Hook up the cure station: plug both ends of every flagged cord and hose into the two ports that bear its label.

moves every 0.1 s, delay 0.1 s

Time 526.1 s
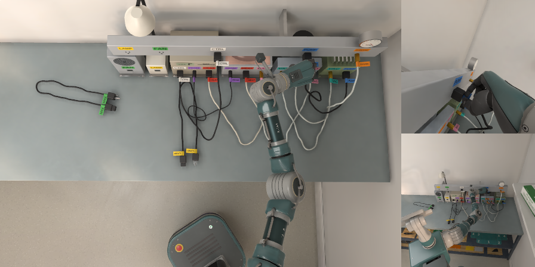C582 R596763345548574547578440515000t516538623i517556623m507544571r490541562l478540556e571751236

Rt499489502i498510502m500500502l501499503
Rt499490501m500500502r500500502
Rt500494500r500500502l500500501
Rt500498500m499500502l500500501
Ri500501500r500499501
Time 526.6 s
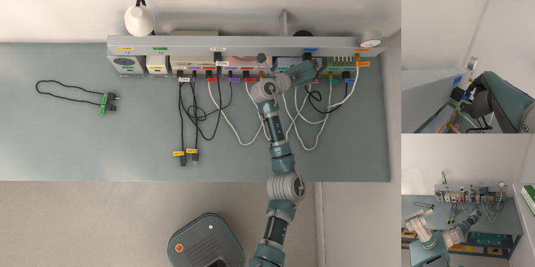C582 R597764344548574547578440515012t515527624i515566625m507544573r490541565l479539559e572751236

R499498497501500500500t500498500i500502500
R496491490502499503500t500497500i500503500
R493485482503497506500i500503500
R496485476505496509500
R500490473506494512500
R502493468505493514500e542497472
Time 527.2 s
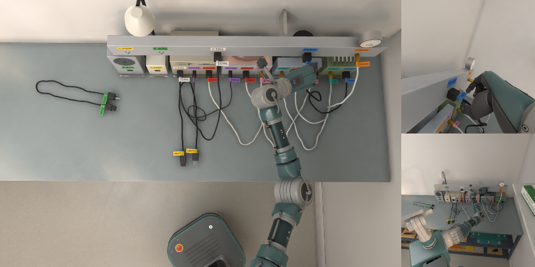C582 R594759339540575552582445515017t515524624i515569625m506544574r490540566l479539560e580753231

R501495462504493514500i500501500
R499496459502493513500t501496500i500505500e536500466
R499497457501493512500t500496500e526512465
R500499455500494512500t500496500e519520463
R501500452499493512500
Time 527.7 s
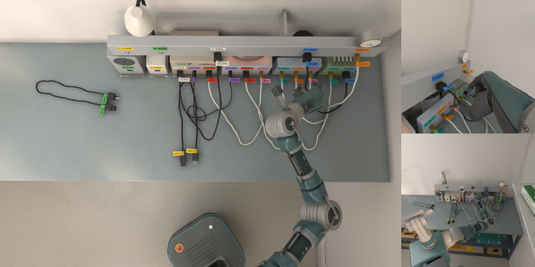C582 R593757320514578561591465524021t515522624i515573625m506544574r490540566l479539560e600754213

R501503450499492512500
R499509449499492510500
R497514450499493508500
R495517452498492506500e496528453
R495519453498492506500e496523451
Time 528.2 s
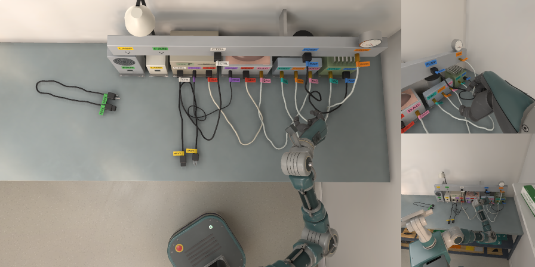C582 R591760294490579560591483537024t515520624i515574625m506544574r490540566l479539560e602770191

R495519453498492506500
R494519453498491506500
R493518453497491506500
R493517457497492505500
R494514464498493504500e491504457
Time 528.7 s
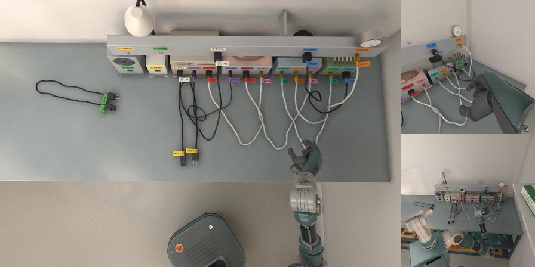C582 R587771267470579553584496553024t515520624i515574625m506544574r490540566l479539560e597782158

R495510475499495503500e494500468
R498505488499498502500
R499501497
hold
hold
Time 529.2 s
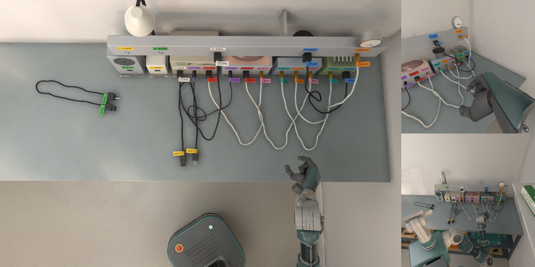C582 R586774258464579550581500558024t515520624i515574625m506544574r490540566l479539560e595782150

hold
hold
Re490510505
R499500500e477521512
Re469525516
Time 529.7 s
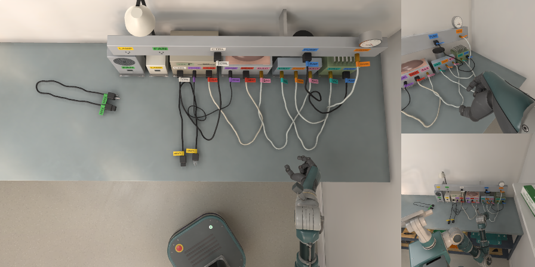C582 R586774258464579550581500558024t515520624i515574625m506544574r490540566l479539560e594784150

Re467524519
Re467521520
Re466519521
Re466516523
R499500499e466514524
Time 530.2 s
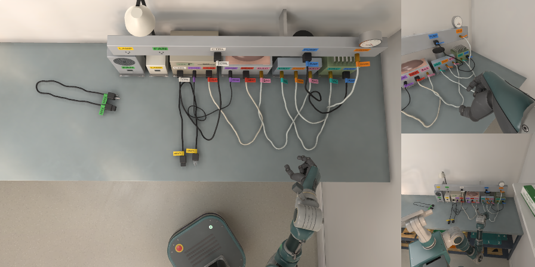C582 R585774258464579550581500558024t515520624i515574625m506544574r490540566l479539560e576796160

Re475509518
hold
hold
hold
B503501502
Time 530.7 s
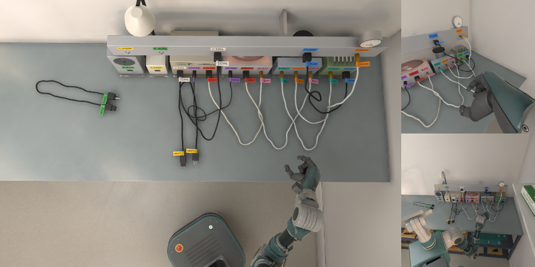C582 R586774258464579550581500558024t515520624i515574625m506544574r490540566l479539560e566800167

B512505505
B524510510
B536515515
B545519520
B552522523
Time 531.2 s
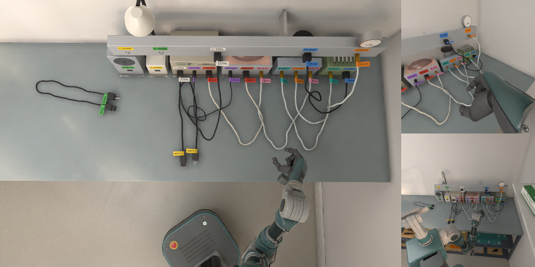C582 R571774267462579549579500561024t515520624i515574625m506544574r490540566l479539560e557800174

R499500500 B555524524
B555524524
B553523523
B548520521
B541517518
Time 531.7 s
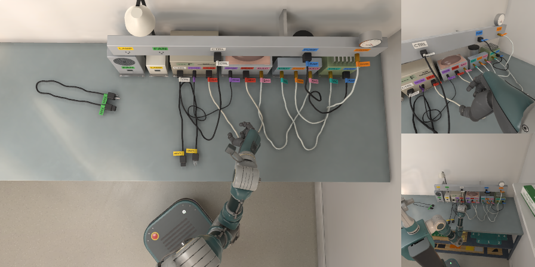C582 R531774288458579545574500568024t515520624i515574625m506544574r490540566l479539560e526800194

B531513514
B520509509
hold
hold
hold
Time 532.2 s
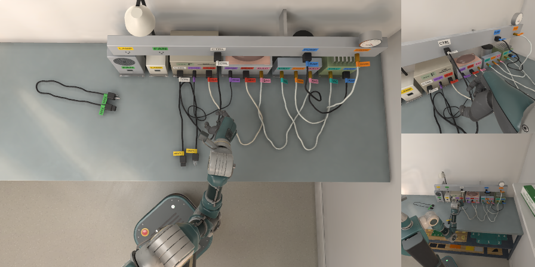C582 R514774296457579544571500570024t515520624i515574625m506544574r490540566l479539560e509800203

hold
hold
hold
hold
hold
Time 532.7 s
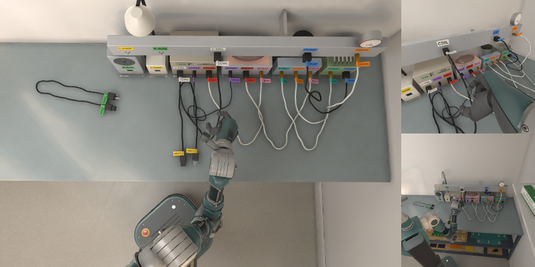C582 R515774296457579544571500570024t515520624i515574625m506544574r490540566l479539560e510800203

hold
R498501498500495500500
R495504497500490500500
R494506495500485499500
R493507495500483499500
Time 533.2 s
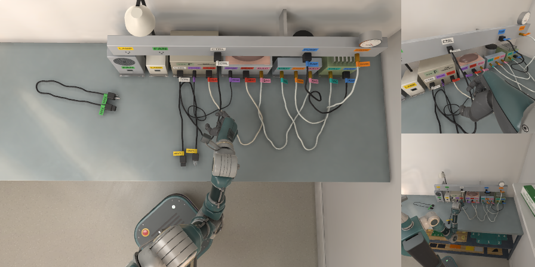C582 R513776295453579539564500577024t515520624i515574625m506544574r490540566l479539560e511800202

R493507495500482500500
R492508495500481500500
R492508495500481499500
R492508495500481499500
R492507495500481500500
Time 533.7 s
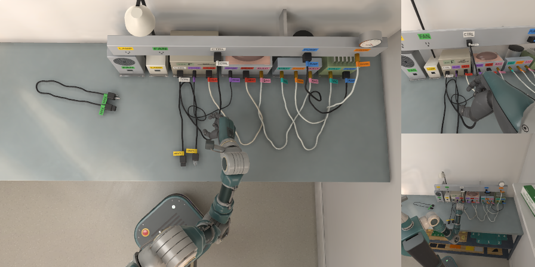C582 R509780292443580521534500594024t515520624i515574625m506544574r490540566l479539560e517798198

R492507495500481500500
R491508495500481500500
R491508495500481499500
R491508495500481499500
R491508495500481500500
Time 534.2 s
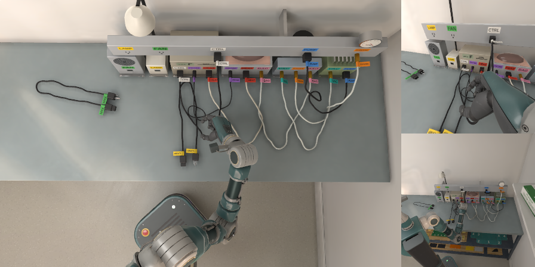C582 R505784289440580499499500600024t515520624i515574625m506544574r490540566l479539560e523795198

R490508496500482500500
R490507496500481499500e506496512
R490508495500481499500
R490508495500481500500
R490508495500481500500
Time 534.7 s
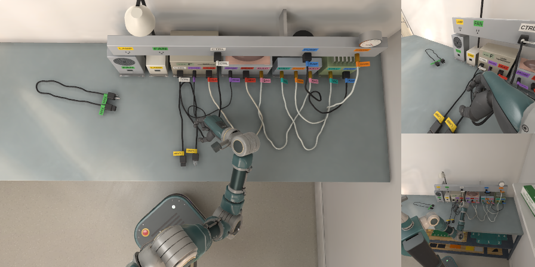C582 R500789286445581479464500593024t515520624i515574625m506544574r490540566l479539560e527792203

R490507495500482499500
R490506495500482499500e517488510
R490505495501481500500e520485510
R490503494501481500500e518485513
R490502494500481500500e518483514
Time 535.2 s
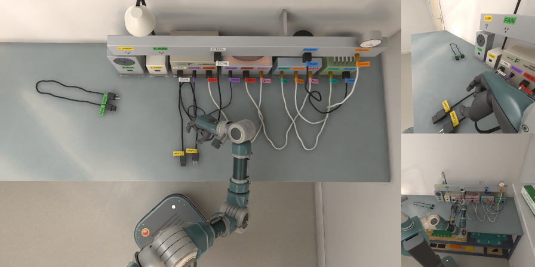C582 R496793283456581461434500575024t515520624i515574625m506544574r490540566l479539560e534787209

R490501494500481499500e518481516
R489501495501482499500e518479516
R489503494501482500500e512483517
R489504494500481500500e506487519
R489504494500481500500e508484520
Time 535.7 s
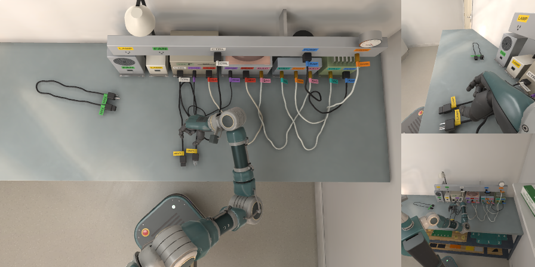C582 R491794279473582449412500547024t515520624i515574625m506544574r490540566l479539560e543778217

R489506494501482500500e508483520
R489509493501482500500e505485520
R489510494500481500500e504482522
R489514496500481500500e499485524
R490519499501482500500e492492524
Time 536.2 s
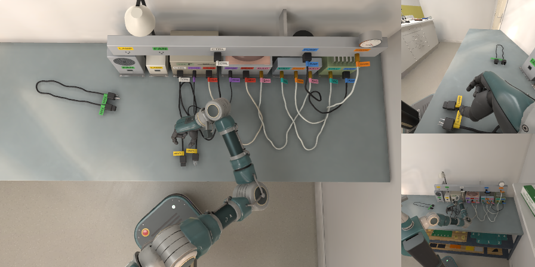C582 R486799276492582443401500513024t515520624i515574625m506544574r490540566l479539560e546769228

R491520502501485500500
R493516504501489500500
R496509503
R499503500
R501500498500500500500
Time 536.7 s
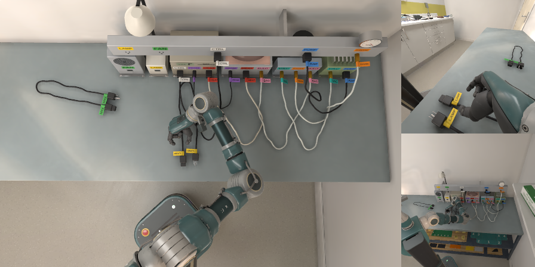C582 R483807278504582443400500493024t515520624i515574625m506544574r490540566l479539560e541767237

hold
R500499497500501500500
R502500488499504500500
R504503477498507500500
R504514471498507501500
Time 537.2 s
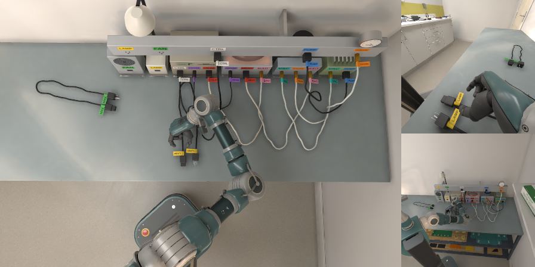C582 R484808273501581442400500499024t515520624i515574625m506544574r490540566l479539560e544769232

R503526471499505501500
R501528479
R499522488
R499513495
hold
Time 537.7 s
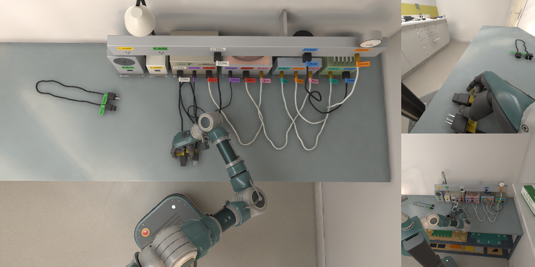C582 R485819264498581441400499503024t515520624i515574625m506544574r490540566l479539560e545773222

hold
Rt500504500i499498500
Rt500506500i499495500
Rt500506500i500495500
Rt500505500i500495500
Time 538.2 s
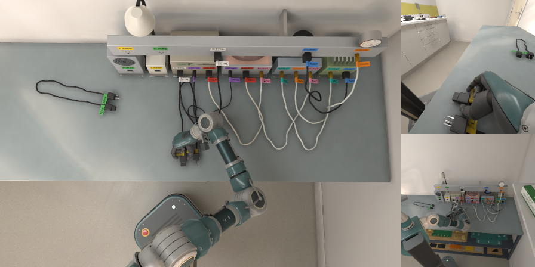C582 R485819264498581441400499503019t515524624i515572625m506544574r490540566l479539560e545774222

Rt500504500i500495500
Rt500504500i500495500
Rt500504500i500495500
Rt500501500i500498500
Rt501513496i502486496m500500498r500500499l500500499
Rt502526490i504474490m501500497r500500497l501500497
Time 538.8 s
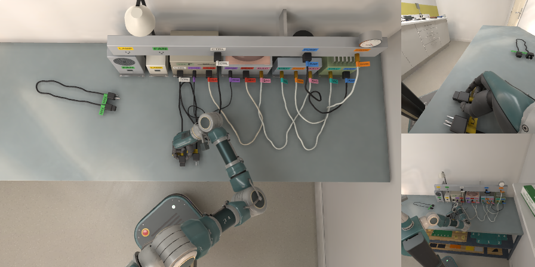C582 R485819264498581441400499503012t515528625i515567626m506544574r490540566l479539560e545774222

R500499499t504534485i506467484
R499491499m500500497r500500497
R498481499500501500500t504533485i507466484m500500497r500500497l501500497
R495473500500505500500m500500497
R491471501499509500500m500500497r500500497
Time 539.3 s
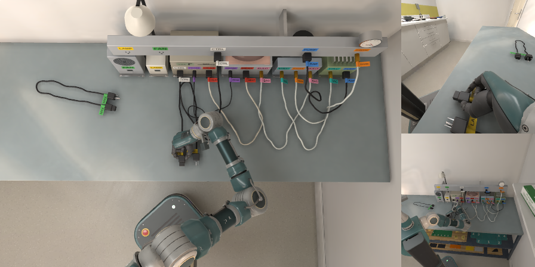C582 R484815264497581441400499503009t515531624i515565625m506544570r490540562l479539556e545773222

R486480502499513500500m500500497r500500497l500500498
R484490503499516500500
R483495502499517500500m500500497r500501498l500501498
R483496502499518500500
R482497502499518500500
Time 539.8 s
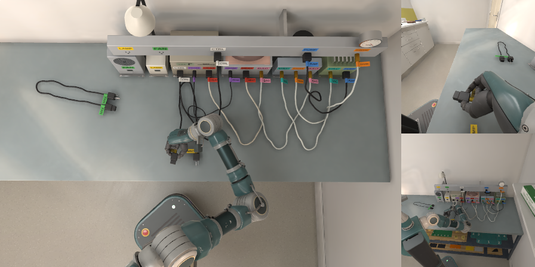C582 R477806266483580442404500528009t515531624i515565625m507544566r490540558l479539553e546774217

R482496502500517501500m500501498r499501499l500501499
R483496503500516501500
R484496502499516500500
R486497501499514500500r500501499l500501499
R490498501500510500500
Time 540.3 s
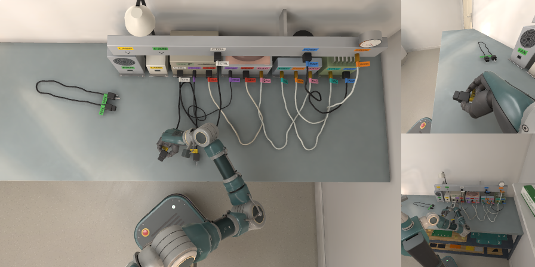C582 R467805268465579449417500556009t515531624i515565625m507545563r490541557l479541552e544778210

R494499500500505500500
Rr500502499
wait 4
R500500499
hold
hold
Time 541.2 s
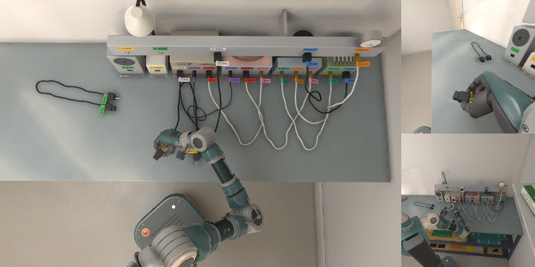C582 R464804268461579452423500563009t515531624i515565625m507545563r490543556l478542551e543780207

R500499499
hold
R499498499500501500500
R496494503500506500500
R493488507500512500500
R491486510500516500500
R490488511500518501500
